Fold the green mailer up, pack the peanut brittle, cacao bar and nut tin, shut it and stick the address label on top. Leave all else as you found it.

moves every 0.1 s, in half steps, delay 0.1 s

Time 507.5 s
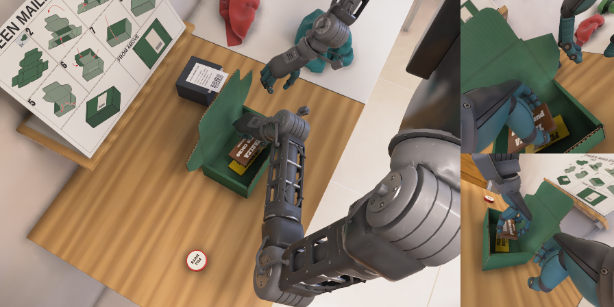C564 R527748421486599497405486474031t515524624i521570625m504570625r487570622e605644478 L506760388495600503581505442050t515491624i523426625m507426625r490457556e519698282

L501542498e503502510
L500532500
L498526499
L500522500
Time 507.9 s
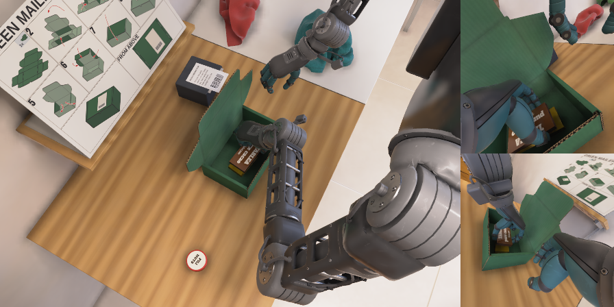C564 R527748421486599497405486474031t515524624i521570625m504570625r487570622e605644478 L506769388497600502581504441050t515491624i523426625m507426625r490457556e520698284

L500520500
L500512500
L500504500
hold
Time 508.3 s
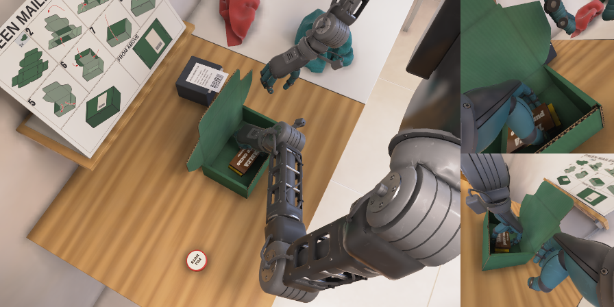C564 R527748421486599497405486474031t515524624i521570625m504570625r487570622e605644478 L505773388497600502581504442050t515491624i523426625m506426625r490457556e521699285

hold
Lt500491499i500504499m500504499
Lt500501500i500501500m500501500
Lt500502500i500498500m500498500
Lt500504500i500496500m500496500
Lt500509500i500485500m500485500r500501502
Lt500511500i500483500m500483500r500501505
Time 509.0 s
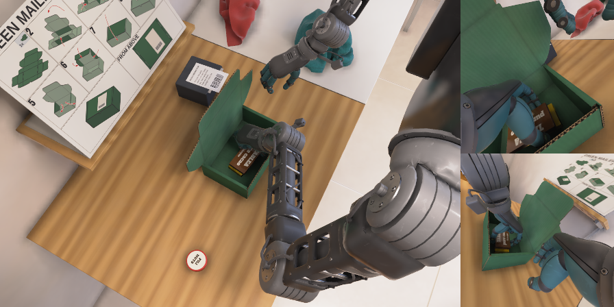C564 R527748421486599497405486474031t515524624i521570625m504570625r487570622e605644478 L505773388497600502581504442056t515494624i524423625m507423625r490457556e521699285

Lt500504500i500487500m500488500r500501505
Lt500498500r500501506
Lr500501505
Lr500501504
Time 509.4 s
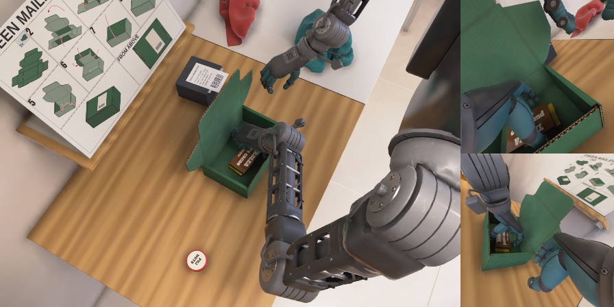C564 R527748421486599497405486474031t515524624i521570625m504570625r487570622e605644478 L505773388497600502581504442077t515500624i524408626m507408625r490459562e521699284

L500484500r500501503
L498454499501500503500
L497430497
L496424494503500503500e480488478
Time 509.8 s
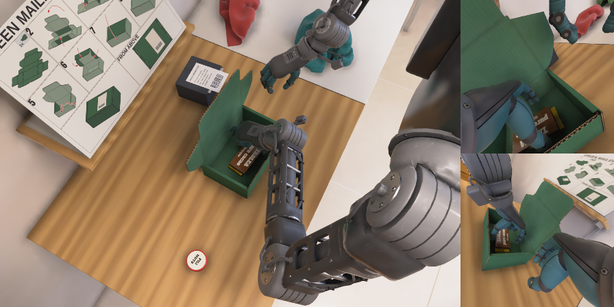C564 R527748421486599497405486474031t515524624i521570625m504570625r487570622e605644478 L505767388495600503581505442076t515499624i524408626m507408625r490460566e521699283

L492426487502500505500e477486473
L483432469502500505500e479482457
L474446445502502505500e480474436
L465470423502504505500e480464417
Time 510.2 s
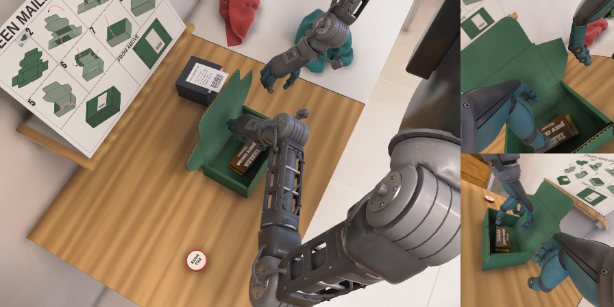C564 R527748421486599497405486474031t515524624i521570625m504570625r487570622e605644478 L503751383492600505581509442076t515499624i524408626m507408625r490460566e516696277

L459488410503504503500e483456408
L456496407503504503500e485448406
L458498407503504503500e491444410
L456498407503504503500e493438415
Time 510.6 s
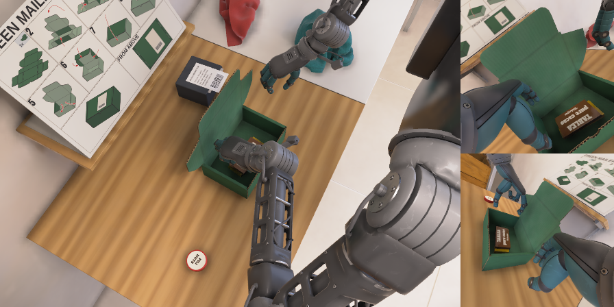C564 R527748421486599497405486474031t515524624i521570625m504570625r487570622e605644478 L495749367490599508579513440076t515499624i524408626m507408625r490460566e512687258

L458502405503502503500e496434420
L459506404503500503500
L460512406501496503500
L462520407500490500500
